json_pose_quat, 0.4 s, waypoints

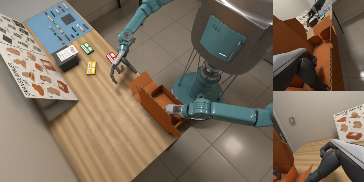R 576 -212 106, 15 86 -48, 99 -11 10, 71, tips 15 -12 123, 21 42 63, 4 106 125. L 514 83 13, 2 -2 -100, -60 80 -3, 76, tips 15 15 121, 21 -42 63, 3 -110 123. Base. Camera 801 225 892, -24 -38 -89, -77 63 -6
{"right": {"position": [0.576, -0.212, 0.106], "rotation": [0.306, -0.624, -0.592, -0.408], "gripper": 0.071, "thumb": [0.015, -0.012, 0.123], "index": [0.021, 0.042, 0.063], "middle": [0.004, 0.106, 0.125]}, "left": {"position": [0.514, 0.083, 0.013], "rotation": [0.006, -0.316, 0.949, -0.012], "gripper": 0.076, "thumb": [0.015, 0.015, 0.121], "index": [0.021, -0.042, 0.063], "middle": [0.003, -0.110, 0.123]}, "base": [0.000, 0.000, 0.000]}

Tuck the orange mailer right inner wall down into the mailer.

{"right": {"position": [0.596, -0.199, 0.052], "rotation": [0.277, -0.563, -0.643, -0.438], "middle": [0.004, 0.107, 0.126]}, "left": {"position": [0.509, 0.087, -0.006], "rotation": [-0.001, -0.313, 0.950, -0.005], "gripper": 0.061, "thumb": [0.014, 0.013, 0.122], "index": [0.021, -0.042, 0.064], "middle": [0.004, -0.107, 0.125]}}
